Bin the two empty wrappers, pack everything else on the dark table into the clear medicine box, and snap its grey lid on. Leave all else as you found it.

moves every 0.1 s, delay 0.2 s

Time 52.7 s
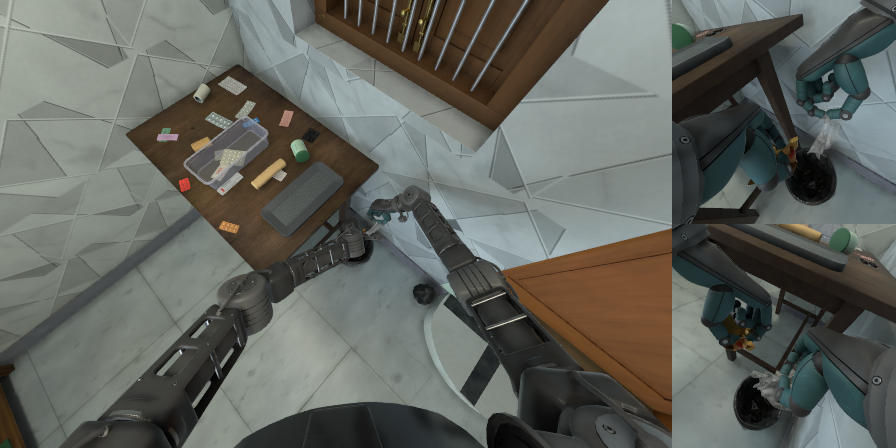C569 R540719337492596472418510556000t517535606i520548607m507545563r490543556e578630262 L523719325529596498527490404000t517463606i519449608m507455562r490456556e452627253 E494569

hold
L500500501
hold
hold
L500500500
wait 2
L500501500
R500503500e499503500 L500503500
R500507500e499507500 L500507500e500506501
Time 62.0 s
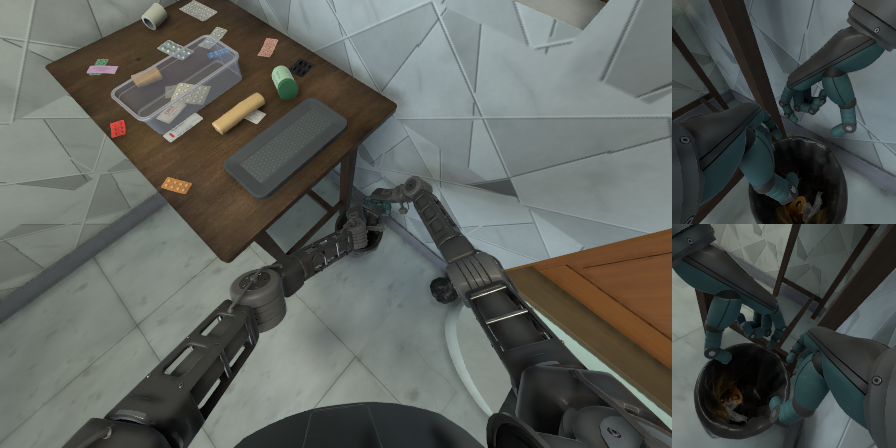C569 R539713347492598482418504557040t515509615i515584616m507543574r490540566e577627265 L528713337534594509527500404039t515491615i515416617m507457574r490460566e460623255 E494569

R500476500e502479498 L499476500e498478500
R500479500e500478500 L500478500e501478500
R500479500e499478500 L500479500e501478499
R500479500e499478500 L501479500e501478500
R499478500e500479499 L500478500e500478500
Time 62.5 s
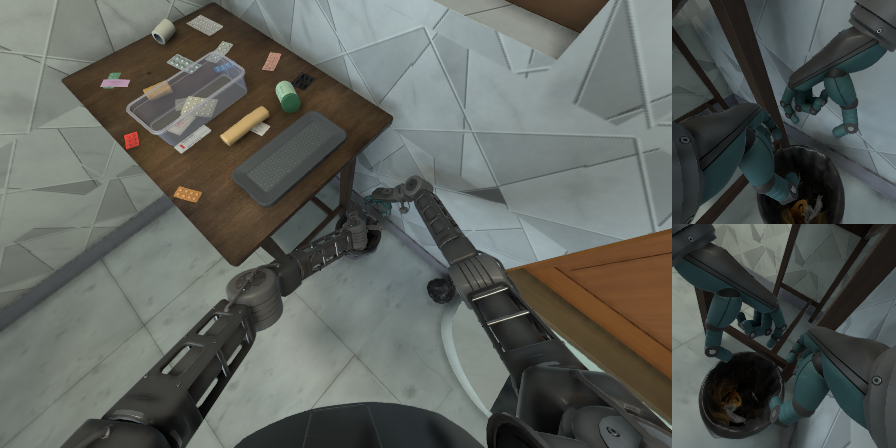C569 R540712347492598482418504557040t515509615i515584616m507543574r490540566e578627265 L528712337534594509527500404039t515491615i515416617m507457574r490460566e458623255 E494569

R500477500e501479499 L500477500e499478500
R500478500e500478500 L499478500e500478500
R500478500e501478500 L500478500e500478500
R500479500e500478500 L501479500e501478500
R501479501e500479500 L501479500e501479500
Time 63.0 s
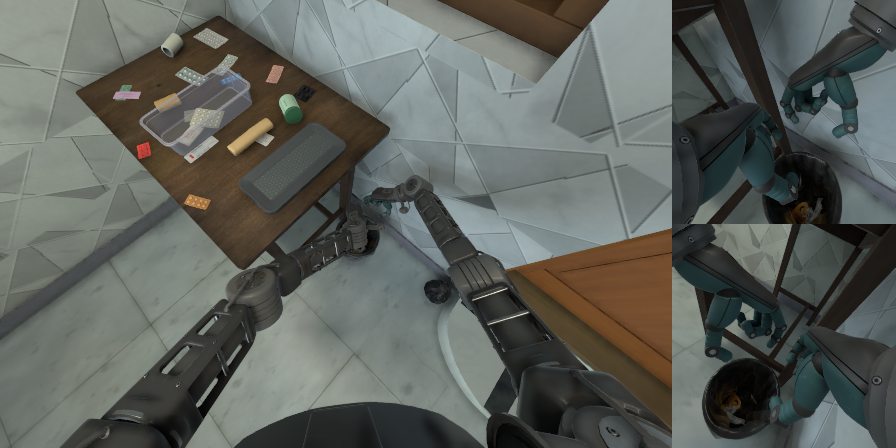C569 R539712347492598481418504557040t515509615i515584616m507543574r490540566e578629265 L528712337534594509527500404039t515491615i515416617m507457574r490460566e458624255 E494569

R500479500e500480499 L500479500e500479500
R499479500e500479499 L500479500e499479500
R500481500e499479500 L499480500e501479499
R500480500e499478500 L500480500e502479499
R500477500e501478499 L500478500e500478500
